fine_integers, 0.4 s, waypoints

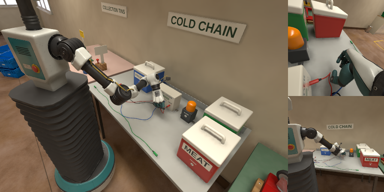R 266 -645 91, 14 -33 -93, -94 -35 -1, 15, tips 17 26 107, 17 68 108, 6 43 74, -10 40 66, -21 39 60. Base. Camera -535 -751 771, 76 25 -60, 34 -94 4
26639,-64474,9124,23937,-16601,4514,1462,1726,2607,10653,1712,6798,10779,606,4341,7397,-967,4000,6596,-2143,3862,5997,0,0,0

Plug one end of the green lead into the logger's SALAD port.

26639,-64491,9127,23914,-16635,4499,1481,1662,2582,10653,1710,6833,10766,606,4386,7353,-971,3995,6600,-2123,3859,5996,46,50,-83
